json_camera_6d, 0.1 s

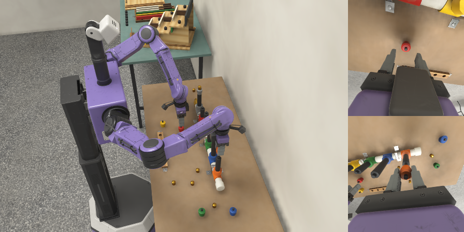R 206 152 1445, 4 73 69, 13 68 -73, 30. L 37 25 1799, 4 72 69, 15 68 -72, 54. Base. Camera 2146, -4 -72 -69
{"right": {"position": [0.206, 0.152, 1.445], "rotation": [0.991, -0.113, 0.068, 0.127, 0.677, -0.725], "gripper": 0.030}, "left": {"position": [0.037, 0.025, 1.799], "rotation": [0.988, -0.129, 0.079, 0.146, 0.680, -0.719], "gripper": 0.054}, "base": [0.000, 0.000, 0.000]}

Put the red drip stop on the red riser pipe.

{"right": {"position": [0.206, 0.152, 1.445], "rotation": [0.991, -0.114, 0.068, 0.127, 0.677, -0.725], "gripper": 0.021}, "left": {"position": [0.037, 0.030, 1.804], "rotation": [0.989, -0.129, 0.075, 0.143, 0.679, -0.720], "gripper": 0.054}, "base": [0.000, 0.000, 0.000]}
